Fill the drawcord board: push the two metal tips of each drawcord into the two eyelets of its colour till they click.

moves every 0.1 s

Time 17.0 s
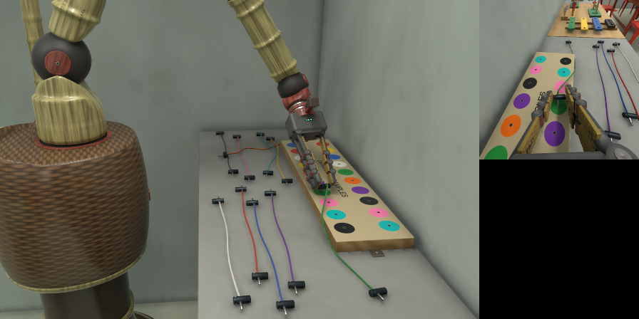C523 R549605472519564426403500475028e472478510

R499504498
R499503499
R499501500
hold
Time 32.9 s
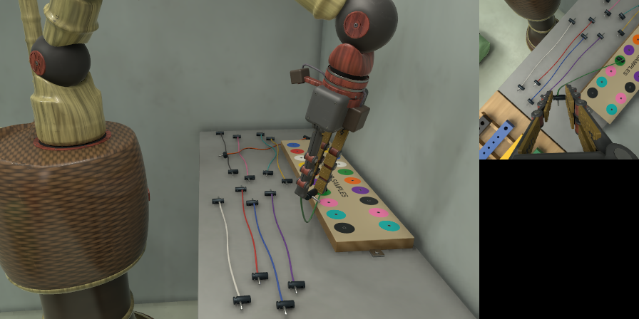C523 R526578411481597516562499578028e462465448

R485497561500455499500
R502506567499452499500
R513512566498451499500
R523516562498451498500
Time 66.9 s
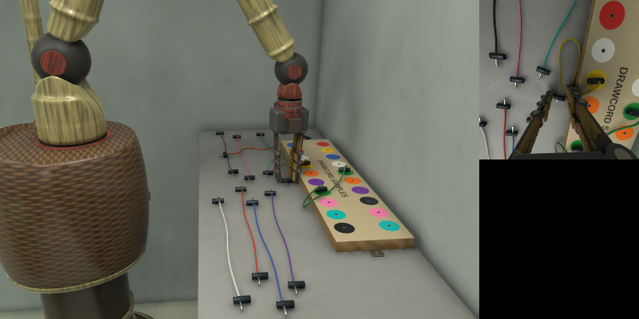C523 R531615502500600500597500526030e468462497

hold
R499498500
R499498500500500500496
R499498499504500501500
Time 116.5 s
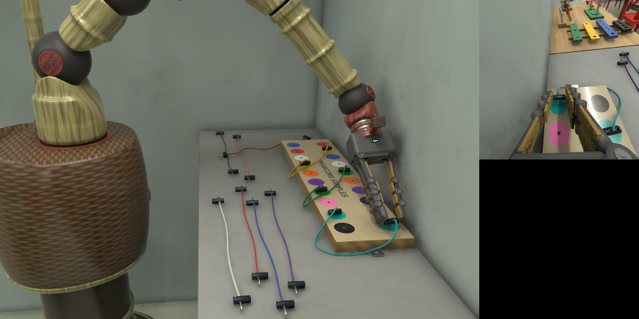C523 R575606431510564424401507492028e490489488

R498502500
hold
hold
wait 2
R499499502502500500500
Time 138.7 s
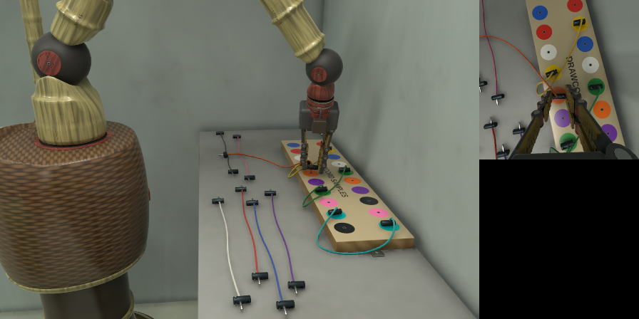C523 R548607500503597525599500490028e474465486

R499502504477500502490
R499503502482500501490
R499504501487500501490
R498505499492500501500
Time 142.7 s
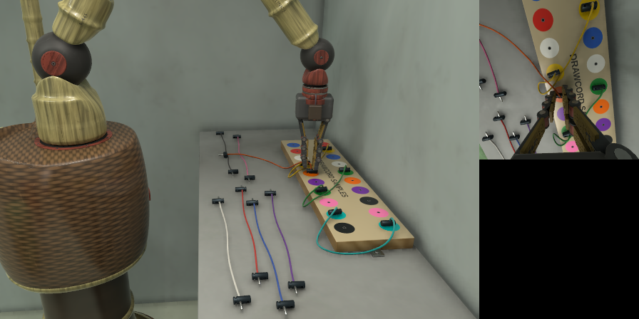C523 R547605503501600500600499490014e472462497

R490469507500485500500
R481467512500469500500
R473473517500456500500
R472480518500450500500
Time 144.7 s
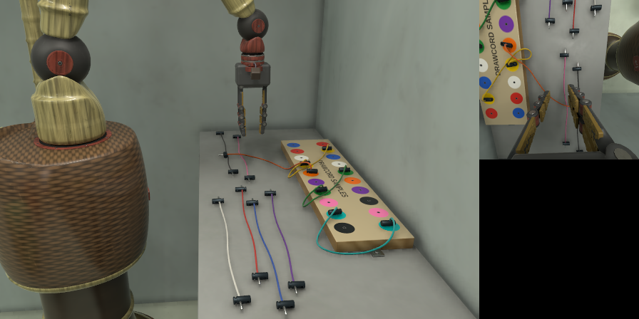C523 R508591530501600499402501481040e442443508

R482502517500446501500
R481502517500446501500
R480504518501447501500
R479506520501447500500
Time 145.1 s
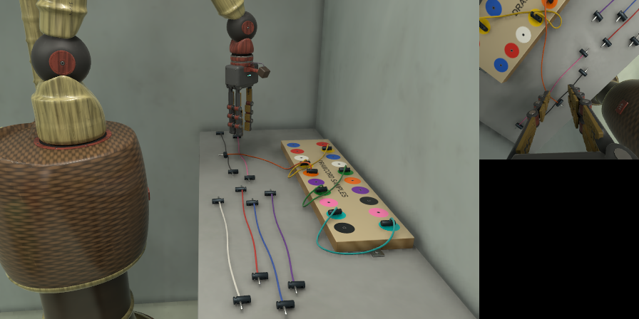C523 R501593538501600499441500419040e440442512

R478510520501448500500e501502513
R478513520500451500500e503504516
R480516518500461500500e506507516
R482518514501472500500e506509515
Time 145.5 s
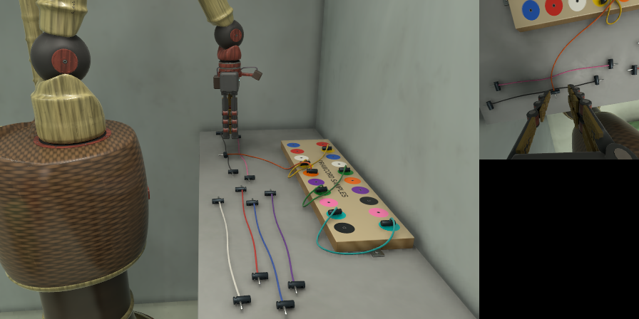C523 R492599546501600499499499400040e439444517

R486514509501485501500e506508511
R490509505e505506509
R494504503e504504506
Re503502503
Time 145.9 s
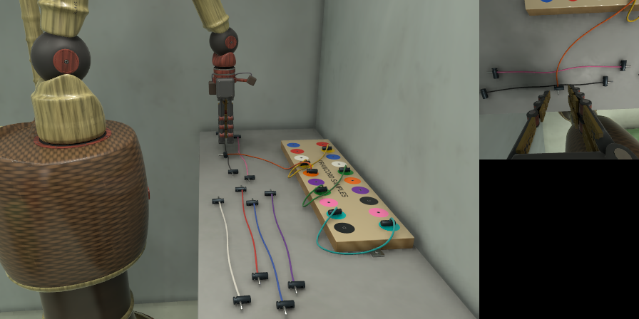C523 R489603549501600500508500400040e441445520

hold
hold
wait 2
R501499497
hold
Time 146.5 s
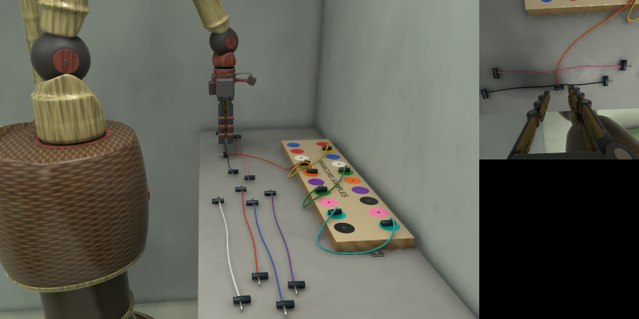C523 R489603549501600500507500400040e441445520

R501499497
hold
hold
hold
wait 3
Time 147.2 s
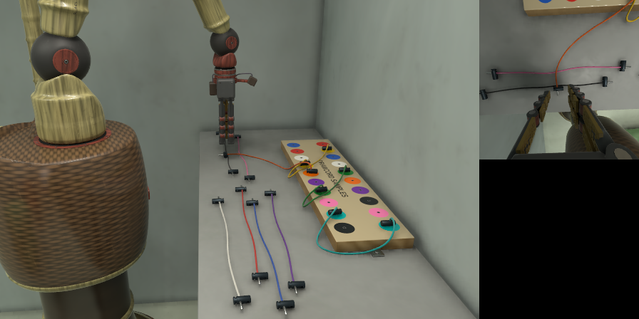C523 R490603548501600500507500400040e441446520

R505510501500495506500
R510521503499491511500
R510526503499492509500
R505521501
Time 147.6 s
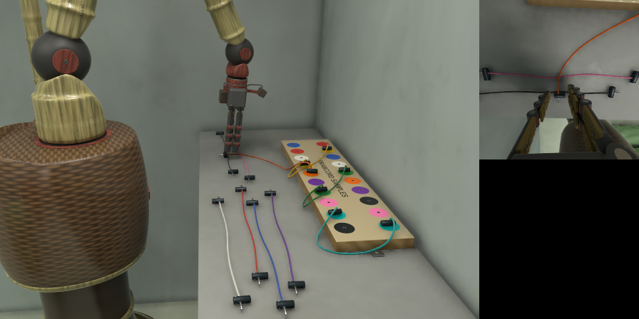C523 R493612550490599498516500401040e451453524

R498513498
R496508497
R498504498
hold
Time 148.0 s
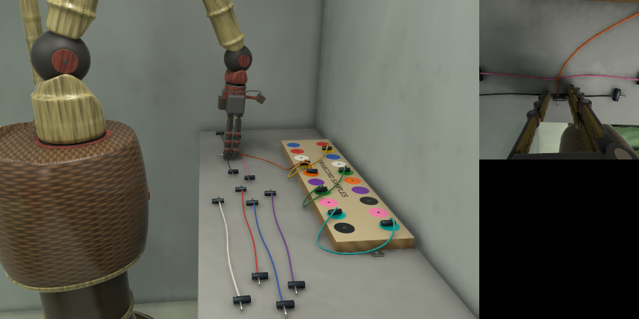C523 R492615549491600499516500401040e454455525

hold
R500498499500500501486
hold
R500498499
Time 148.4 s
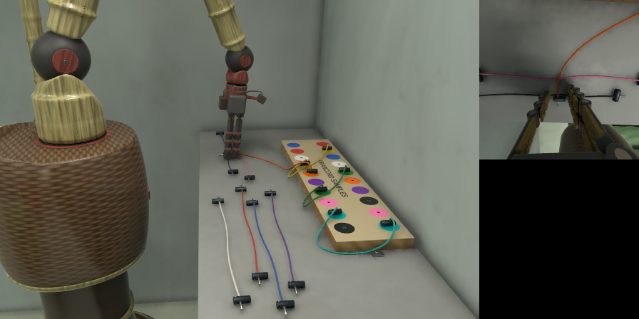C523 R493615549489599499516500401037e454456525

hold
hold
hold
R499499499501500498500
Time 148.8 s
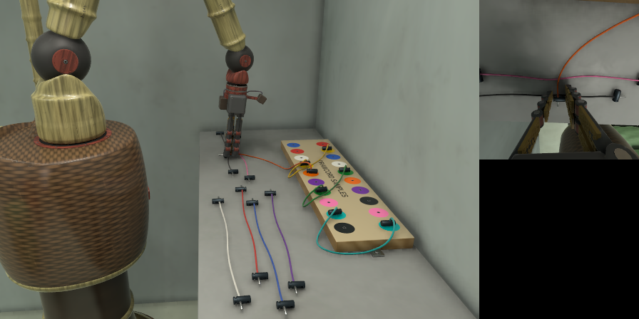C523 R493615549490599499516500401028e454456525

R498498499501500493500
R497497498502500487500
R496497498503500484500
R496497498503500483500
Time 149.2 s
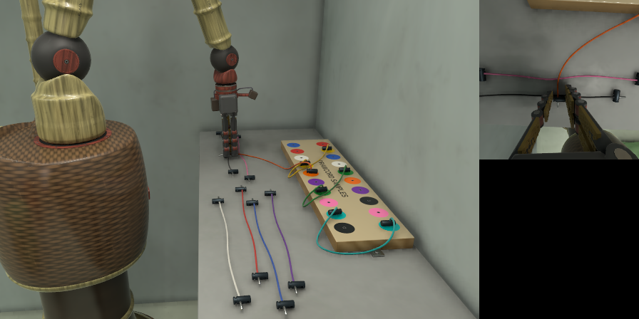C523 R492615549507600501516500401028e448452524

R497497498503500484500
R496497499503500486500
R497494500503500490500
R497490499502500493500
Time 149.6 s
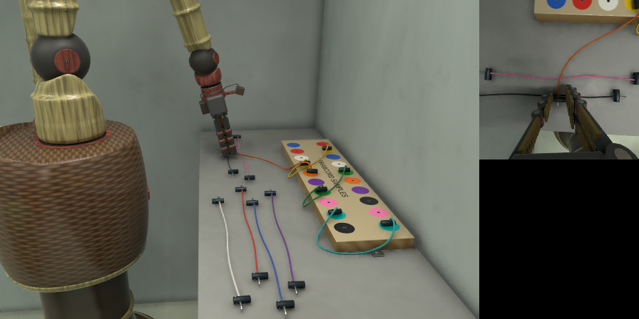C523 R491613549525597505517501401028e436453520

R499482499501500495500
R500475499
R500477499
hold
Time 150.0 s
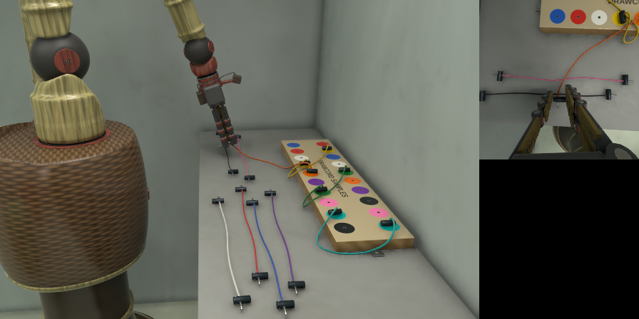C523 R491605549528596505517500401028e429449516

R499498498
hold
hold
R502487496
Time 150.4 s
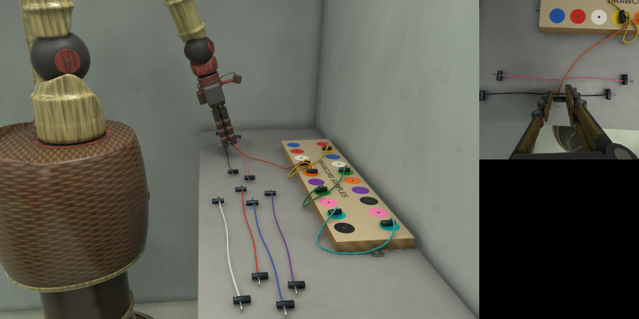C523 R491605549528596505517500401028e429448516

R507474494500503500500
R513458490500518499500
R516451487500535500500
R519449485500547500500
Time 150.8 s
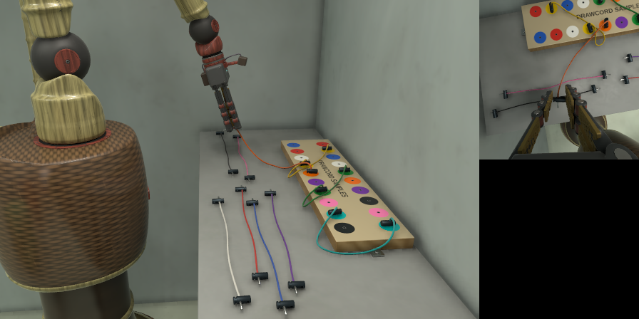C523 R496589545528596497486501401028e423441512

R521456484500552500500
R525468481500554500500
R528478478500554499500
R530489475500554499500
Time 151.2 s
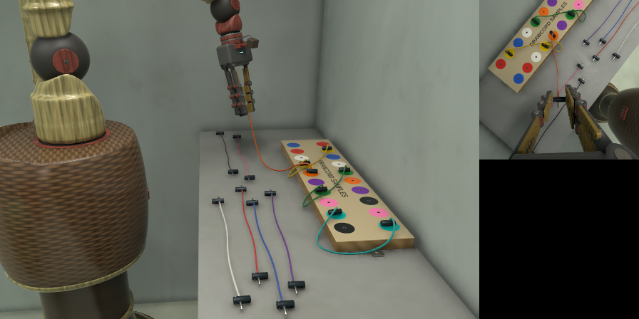C523 R506577537519596480423502436028e425440511

R530497475500554499500
R529505475500554499500
R528509476500553498500
R528510478500553498500
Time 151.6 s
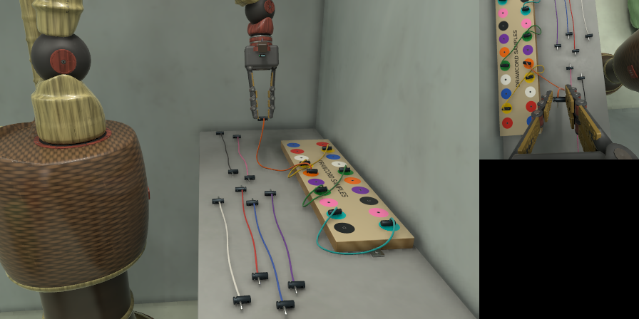C523 R517580528501596472400503506028e440447514

R527510480501553498500
R528511481502552498500
R527512482502552499500
R529512484502552499500
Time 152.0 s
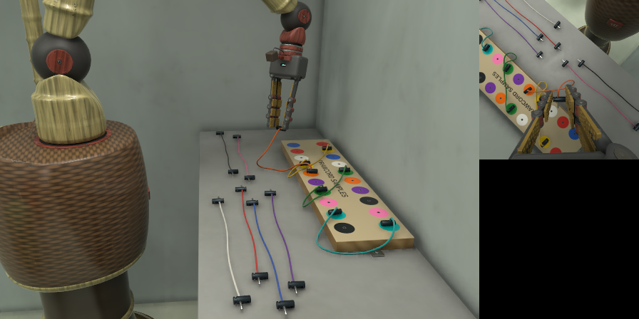C523 R529585520484597481430502571028e456455511

R530512486502553499500
R530512488502553499500
R531512490502553499500
R532513491502552500500
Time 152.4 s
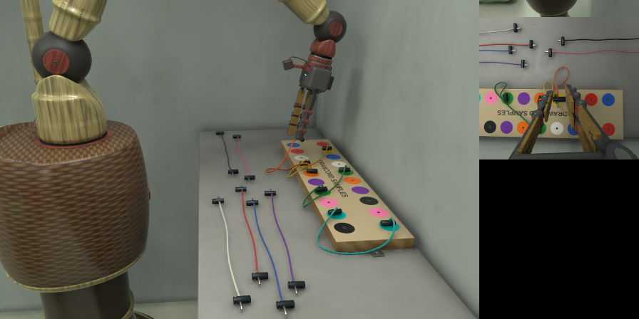C523 R542590516476597499496500600028e469464505

R531514489502551501500
R529514483503551500500
R526513476503551500500
R518510468507549505500
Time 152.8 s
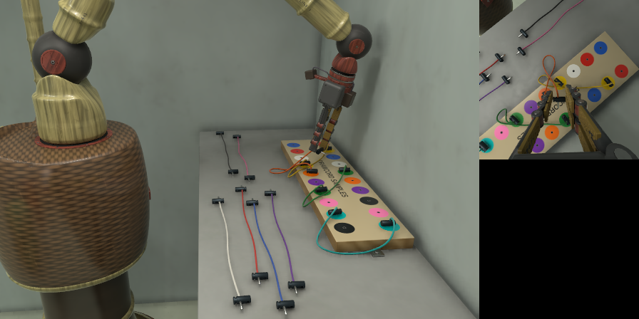C523 R553597508480596519563498578028e478472495

R511508464513545510500
R509507464521538514500
R511506467527531514500
R517507474528528511500
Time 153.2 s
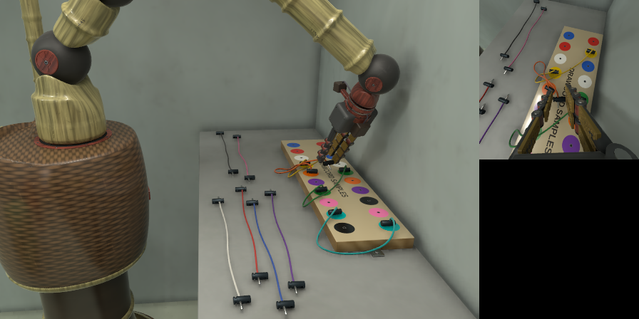C523 R558600494482581556593496536028e484483476

R523507482525527507500
R527506492518522504500
R530505498512515501500
R525503502506507500500
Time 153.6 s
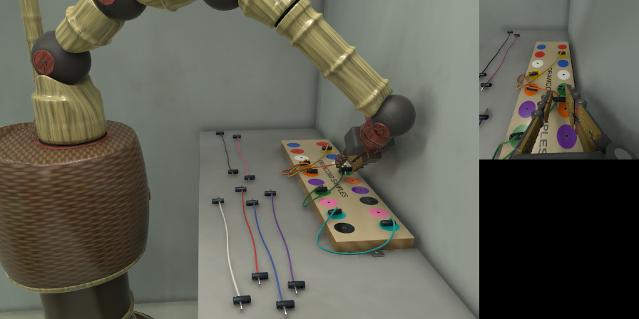C523 R570603490496564576600496509028e489497463

R516503503
R507500502
hold
R499498501
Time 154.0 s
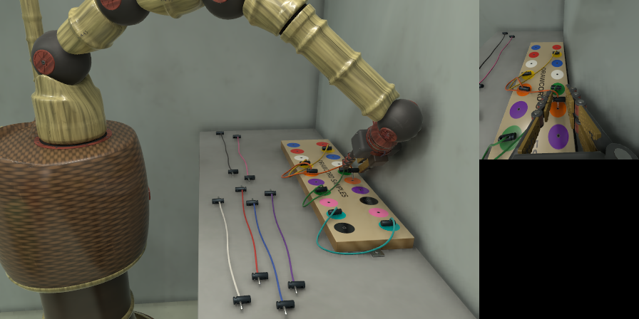C523 R573603490497564577600496508028e491501462

R499499501500500500500
hold
hold
R498498501
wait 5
R498498502
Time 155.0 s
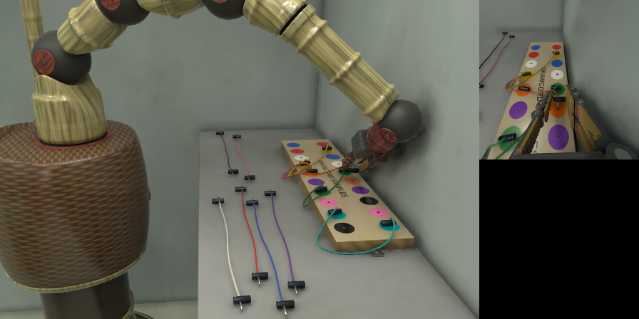C523 R573604490497564577600496508028e491501463

hold
hold
hold
hold
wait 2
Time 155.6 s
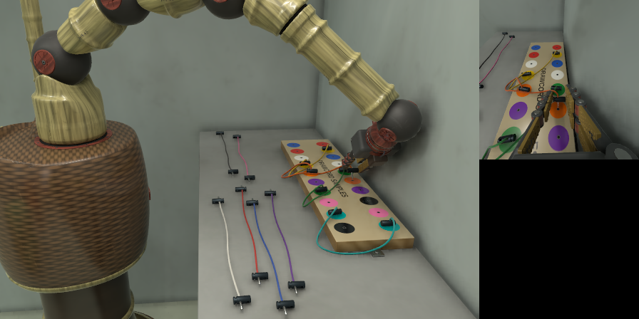C523 R573604490497564577600496508028e491501463

R498499500510499500500
R498501499518499501500
R498503498516499501500
hold
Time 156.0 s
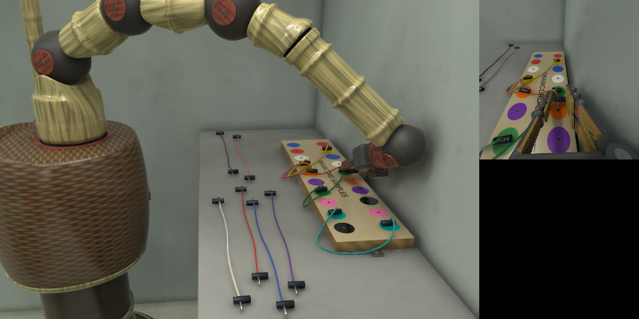C523 R572605490495550587600495508028e493510458

R499497501502500500500
hold
hold
hold
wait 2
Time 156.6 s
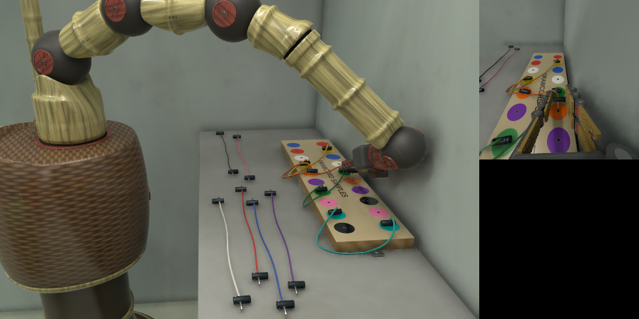C523 R572604490496549587600495508028e493511458

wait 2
R502499498
R506500496
R507501495
R506502495
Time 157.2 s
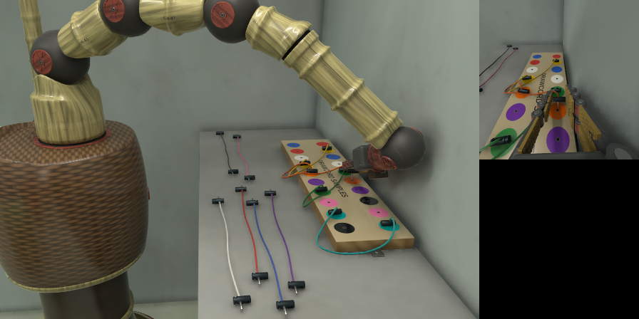C523 R573605490497549587600494506028e493512458

R505504495
R504506496
R503507497
R502508497
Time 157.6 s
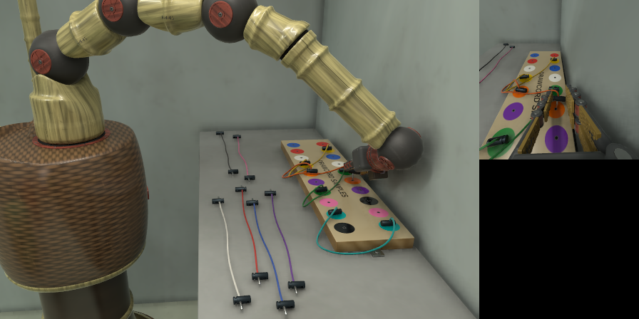C523 R574605489500550587600493504029e493512458

hold
hold
R501503498502495503505
hold
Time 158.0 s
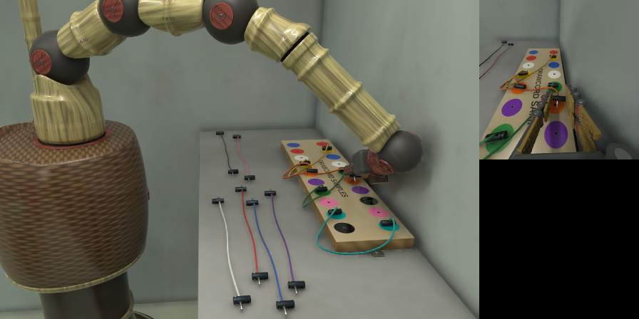C523 R574608488501551586600493503029e493512457

hold
R500497502503494503507
hold
hold
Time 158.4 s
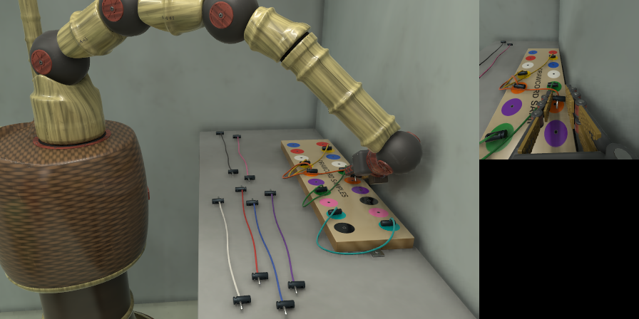C523 R574607488500550587600493504028e493512457

R501501502
hold
hold
hold
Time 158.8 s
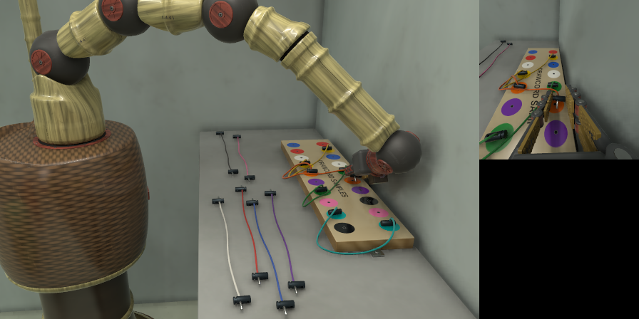C523 R574607488501550586600493504028e493512457

hold
hold
hold
hold
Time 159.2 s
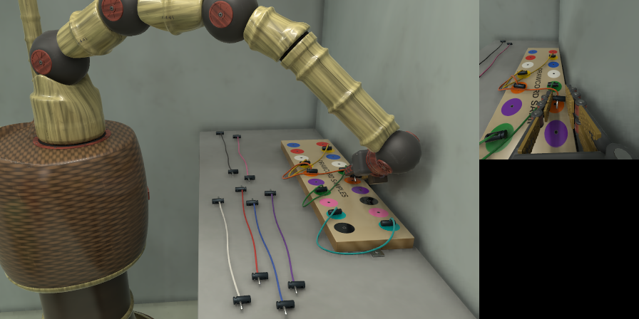C523 R574607488500550587600493504028e493513457

R497501501498496502500
R495499499495496501500
R494499498490496501500
R496498498484498500500
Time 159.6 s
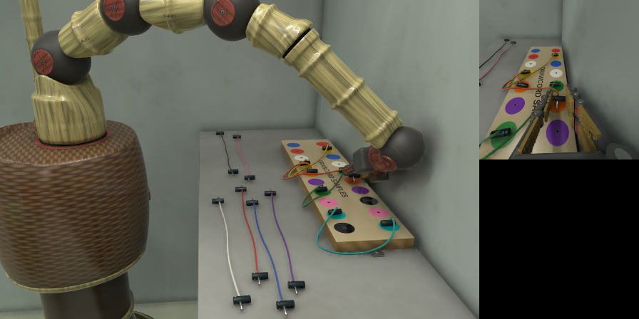C523 R573607488498554584600494506028e493509458

R497496498479499499500
R498496499475500497500
R498497500473500497500
R498498503471501497500
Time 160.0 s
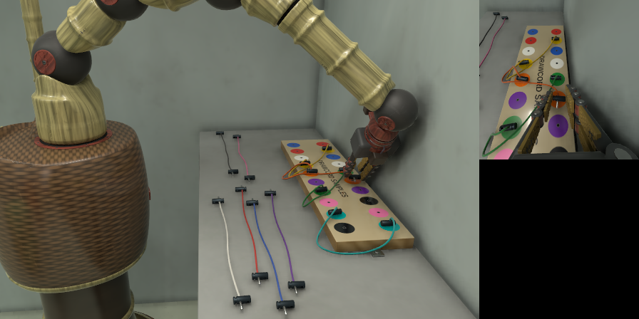C523 R573607487499578563600495508028e489494467

R498499503470501498500
R497500504469501497500
R497501503470501497500
R498501503472501497490
